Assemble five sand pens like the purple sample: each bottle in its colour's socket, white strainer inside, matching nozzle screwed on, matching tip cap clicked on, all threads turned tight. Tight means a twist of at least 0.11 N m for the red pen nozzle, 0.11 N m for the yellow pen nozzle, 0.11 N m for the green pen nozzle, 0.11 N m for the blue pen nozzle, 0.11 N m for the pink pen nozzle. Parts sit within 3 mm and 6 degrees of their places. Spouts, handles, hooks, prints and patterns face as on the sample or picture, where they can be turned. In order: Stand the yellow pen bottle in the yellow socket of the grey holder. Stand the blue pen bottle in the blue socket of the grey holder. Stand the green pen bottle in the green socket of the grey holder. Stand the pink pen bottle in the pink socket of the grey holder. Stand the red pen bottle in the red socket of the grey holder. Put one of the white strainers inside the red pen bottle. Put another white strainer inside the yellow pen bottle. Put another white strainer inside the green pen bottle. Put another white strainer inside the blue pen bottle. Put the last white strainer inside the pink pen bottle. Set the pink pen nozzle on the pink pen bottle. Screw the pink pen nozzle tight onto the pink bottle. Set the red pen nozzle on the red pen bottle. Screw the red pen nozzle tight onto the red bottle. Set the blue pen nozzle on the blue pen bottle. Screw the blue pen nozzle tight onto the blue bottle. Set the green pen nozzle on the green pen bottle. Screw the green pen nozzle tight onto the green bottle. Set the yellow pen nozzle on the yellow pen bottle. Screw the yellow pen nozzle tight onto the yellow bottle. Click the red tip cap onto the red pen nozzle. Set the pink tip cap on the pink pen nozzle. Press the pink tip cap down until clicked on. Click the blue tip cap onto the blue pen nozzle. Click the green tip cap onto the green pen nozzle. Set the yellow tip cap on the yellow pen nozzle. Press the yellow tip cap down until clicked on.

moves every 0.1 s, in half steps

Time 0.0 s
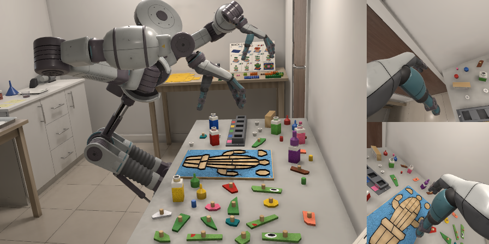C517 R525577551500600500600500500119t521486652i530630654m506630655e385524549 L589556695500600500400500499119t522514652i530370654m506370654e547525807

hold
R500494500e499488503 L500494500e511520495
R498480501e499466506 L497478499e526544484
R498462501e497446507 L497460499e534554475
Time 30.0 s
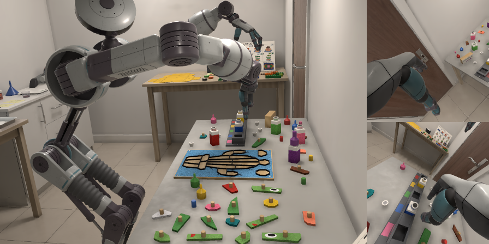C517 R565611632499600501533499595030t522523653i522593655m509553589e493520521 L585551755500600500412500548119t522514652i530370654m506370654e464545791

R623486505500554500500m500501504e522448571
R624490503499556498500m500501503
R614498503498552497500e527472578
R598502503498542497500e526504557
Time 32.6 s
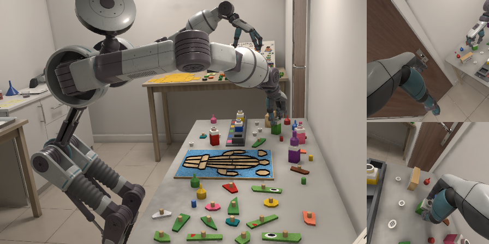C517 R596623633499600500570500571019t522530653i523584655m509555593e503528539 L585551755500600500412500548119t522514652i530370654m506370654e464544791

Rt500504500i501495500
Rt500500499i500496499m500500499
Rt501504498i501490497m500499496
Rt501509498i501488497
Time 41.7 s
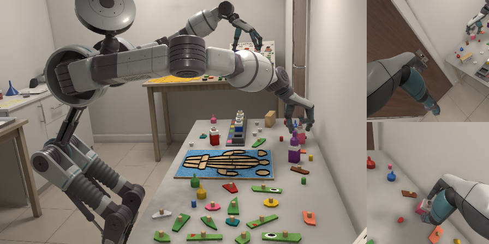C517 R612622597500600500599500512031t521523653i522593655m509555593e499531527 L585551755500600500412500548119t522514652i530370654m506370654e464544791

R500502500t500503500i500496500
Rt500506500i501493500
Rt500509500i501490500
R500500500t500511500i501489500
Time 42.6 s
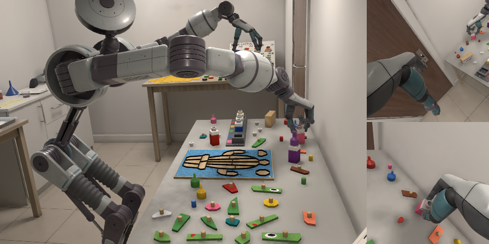C517 R612623597500600500599500512017t522531653i523581654m509555591e499531527 L585551755500600500412500548119t522514652i530370654m506370654e464544791

Ri501491498m500500496
Ri501491498m500500496
R500496500m500500496
R498480501i501490498m500500496
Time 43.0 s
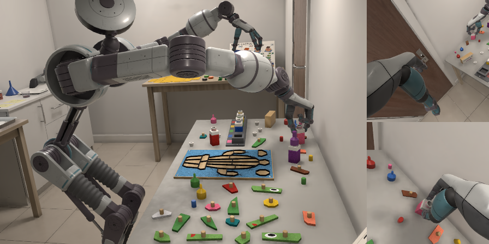C517 R612623597500600500599500512016t522532653i523581654m509554586e499531527 L585551755500600500412500548119t522514652i530370654m506370654e464544791

R492460502m500500496
R475446506500502500500e487462487
R455448511500504500500m500500496e480454479
R429460518500510500500e475448475
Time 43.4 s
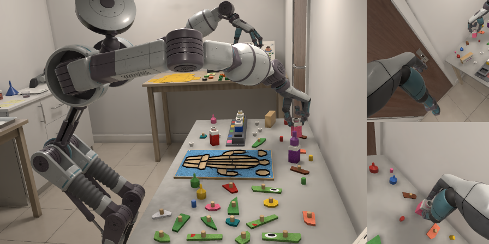C517 R607614599500600500599500511016t522532653i523581655m509554582e496525524 L585551755500600500412500548119t522514652i530370654m506370654e464544791

R409472523501514502500e473454472
R396482529499516503500m500501498e473454475
R388490529499518503500e476460480
R383496532499518503500e480464486
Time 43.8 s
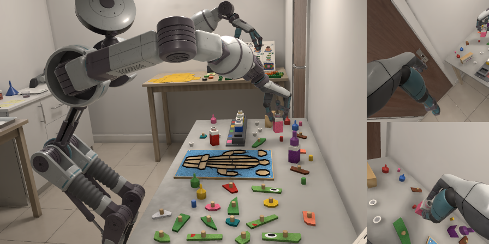C517 R588610604501600500600499500016t522532653i523581655m509555579e491516519 L585551755500600500412500548119t522514652i530370654m506370654e464544791

R383498532499518503500e484472489
R385498531499518503500e488474496
R385502531499518503500e493480500
R393504528499516503500e497486502
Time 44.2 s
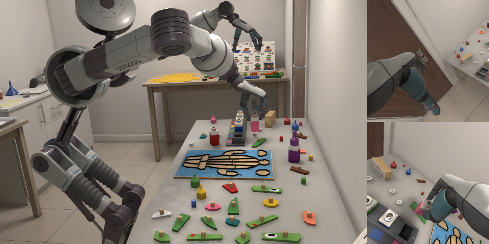C517 R565609610501600501599500488016t522532653i523581655m509555578e488511517 L585551755500600500412500548119t522514652i530370654m506370654e464544791

R406504527499512503500e500486507
R432510519499508503500
R455516511
R480512505
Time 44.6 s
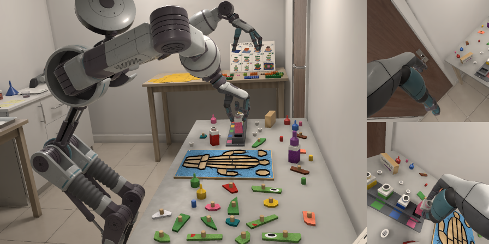C517 R550611614500600501598500482016t522532653i523581655m509555578e488510518 L585551755500600500412500548119t522514652i530370654m506370654e464544791

hold
hold
hold
R500500500
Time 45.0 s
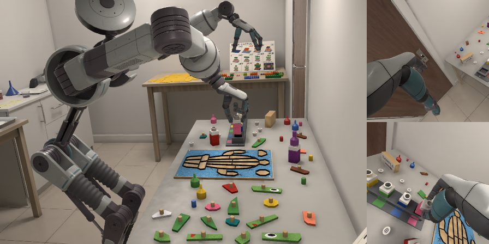C517 R549611614500600500598501482016t522532653i523581655m509555578e488510518 L585551755500600500412500548119t522514652i530370654m506370654e464544791

R502504499500504500500
R503510498500508500500
R503512498500508500500
R502512499
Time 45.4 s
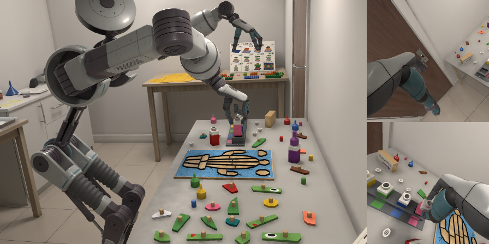C517 R549613614500600501597501478016t522532653i523581655m509555578e489511519 L585551755500600500412500548119t522514652i530370654m506370654e464544791

R502512499
R500512500
R500512500
R500512500
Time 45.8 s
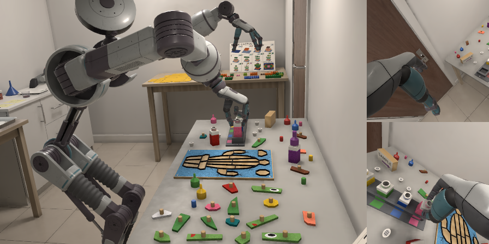C517 R550616614500600500597501478016t522532653i523581655m509555578e490513519 L585551755500600500412500548119t522514652i530370654m506370654e464544791

R500512500e503500505
R500510500
R500510500
R500512500
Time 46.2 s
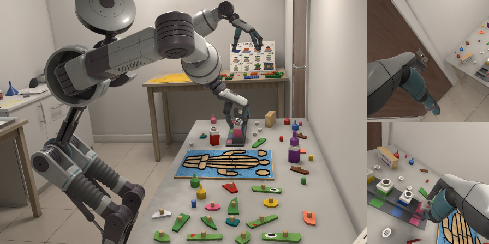C517 R549618614500600500597501477016t522532653i523581655m509555578e491514520 L585551755500600500412500548119t522514652i530370654m506370654e464544791

R500512500
R500512500
R500512500
R500512500
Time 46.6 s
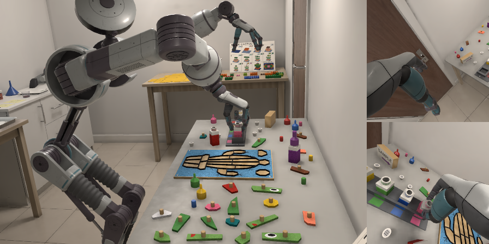C517 R550621614500600500597500477016t522532653i523581655m509555578e491515520 L585551755500600500412500548119t522514652i530370654m506370654e464544791

R500508500
hold
hold
R500504500500502500500t501507498i501493498
R500504500500504500500t500502500i500498500
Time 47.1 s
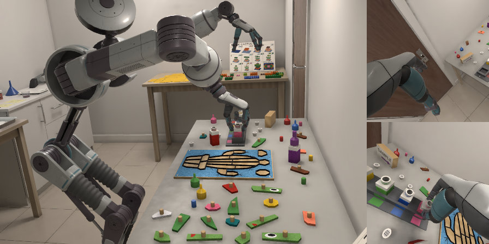C517 R550621614500600501597500477016t521532653i523581655m509555578e492516520 L585551755500600500412500548119t522514652i530370654m506370654e464544791

Rt500499500i500501500
hold
Rt500499500i500501500
R500496500i500501500
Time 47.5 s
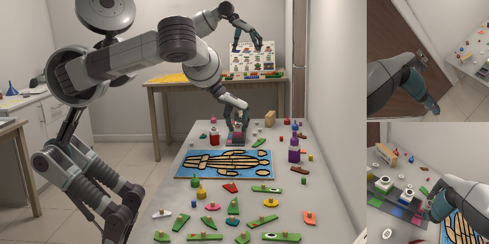C517 R550622614500600501597500476019t521530653i523583655m509555578e492517520 L585551755500600500412500548119t522514652i530370654m506370654e464544791

R498476501500498500500t500497500i499503500
R496454500500496500500t501493500i499509500m500499505e484466489
R484438501500488500500t500492500i499509500m500498508e474454485
R465436500500480500500t500496500m500498509e465454474
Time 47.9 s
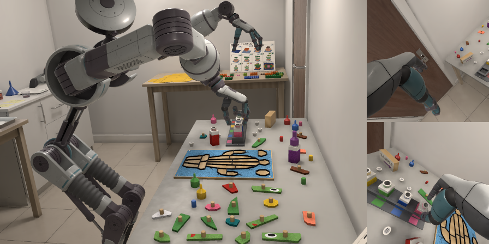C517 R548613614500600500598500481029t521523653i522592655m509554584e489511519 L585551755500600500412500548119t522514652i530370654m506370654e464544791

R434454500500464500500m499500508e455468453
R411476501500450500500m499501506e449482440
R400496498500444500500m500501504e447498434
R406506499500448500500m500501503e455504446
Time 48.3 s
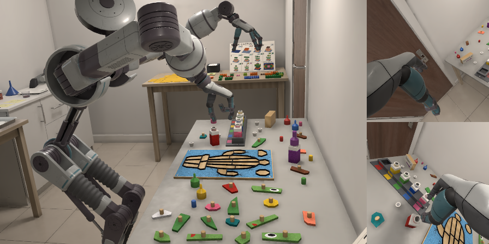C517 R530608614501600500599499514030t521523653i522593655m509554592e480507508 L585551755500600500412500548119t522514652i530370654m506370654e464544791

R432518500501466502500e473512463
R462524502501482502500e490516480
R484522501
hold
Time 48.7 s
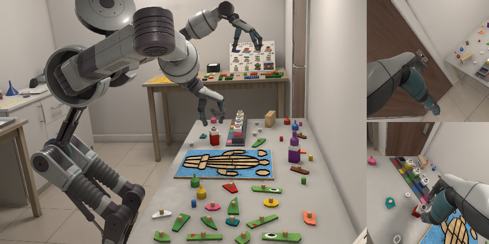C517 R523612614500600500597500526031t521523653i522593655m508555593e477509503 L585551755500600500412500548119t522514652i530370654m506370654e464544791

hold
hold
hold
R503514501
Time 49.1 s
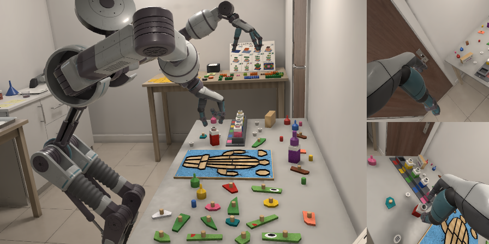C517 R523612614500600500597500526031t521523653i522593655m508555593e477509503 L585551755500600500412500548119t522514652i530370654m506370654e464544791

R504528500
R503540501
R502538499e513524506
R500536500
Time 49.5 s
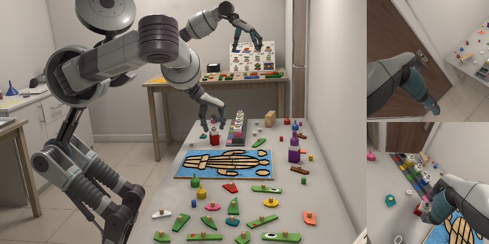C517 R524619614500600500597500526031t521523653i522593655m508555593e479514503 L585551755500600500412500548119t522514652i530370654m506370654e464544791

R500528500
R498518501
hold
R500500500
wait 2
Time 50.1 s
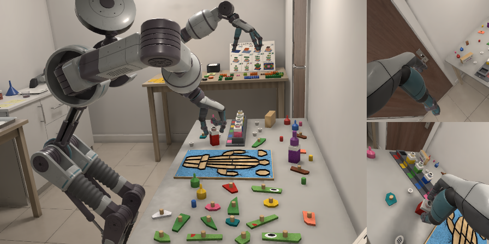C517 R523622614500600500597500526031t521523653i522593655m508555593e480517503 L585551755500600500412500548119t522514652i530370654m506370654e464544791

R500502500t500503500i500496500
Rt500507500i501492500
R500502500t500510500i501490500
Rt500511500i501492500
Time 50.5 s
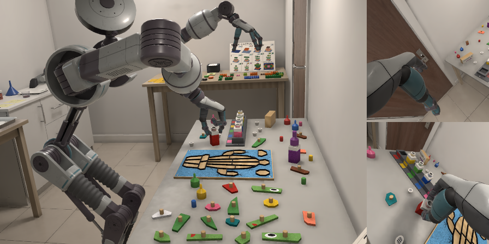C517 R523623614500600500597500526019t521531653i523585655m508555593e480518503 L585551755500600500412500548119t522514652i530370654m506370654e464544791

Rt500508500i501494500
Rt500499500i500498500
Rt501502499i501493498m500500498
Rt501507498i501489497m500499496
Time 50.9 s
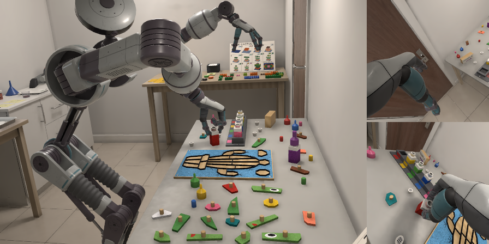C517 R523623614500600500597500526017t521532653i523582655m508555592e480518503 L585551755500600500412500548119t522514652i530370654m506370654e464544791

Rt501510497i501488497
Rt501512497m500500496
R500500500i502489498m500500496
R500496500m500500496
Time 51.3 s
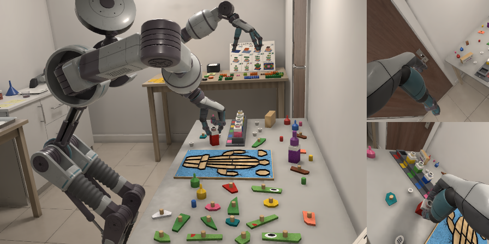C517 R523623614500600500597500526015t522533653i523581655m509554587e480518503 L585551755500600500412500548119t522514652i530370654m506370654e464544791

R502480503m500500496
R507460512e497466511
R521444534500504500500i501489497m500500496e512454535
R535440561500506500500e531452561
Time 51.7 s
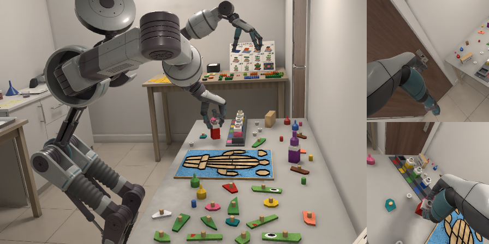C517 R526615618500600500597500524015t521533653i523581655m509554582e481512506 L585551755500600500412500548119t522514652i530370654m506370654e464544791

R549442583498512501500m500500496e548458586
R556448595498516501500e555464600
R559454600500518500500m500501498e554472607
R559456600499518498500e549474611
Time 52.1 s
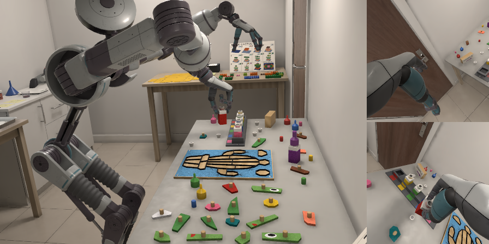C517 R537604637499600500599501514015t521533653i523581655m509555579e491505525 L585551755500600500412500548119t522514652i530370654m506370654e464544791

R559458600499518498500e545480611
R558458603499518498500e540486611
R560460602502518499500e534490613
R559462600502518499500e528490610
